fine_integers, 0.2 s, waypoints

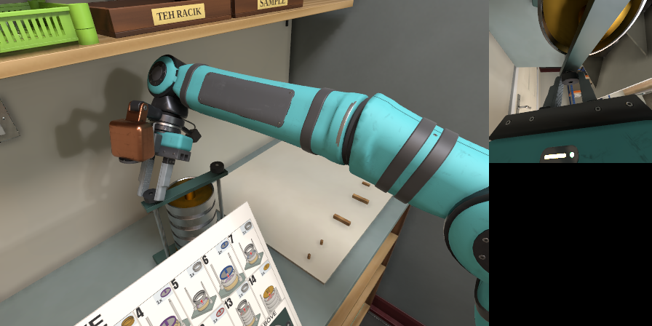R 717 348 1056, -37 49 -79, -81 -59 0, 30. Base. Camera 252 413 1407, 71 -43 -56, -54 -84 -3
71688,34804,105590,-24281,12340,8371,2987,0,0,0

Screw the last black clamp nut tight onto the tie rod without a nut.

71564,34705,105570,-19676,17376,6800,2084,-1,2,2
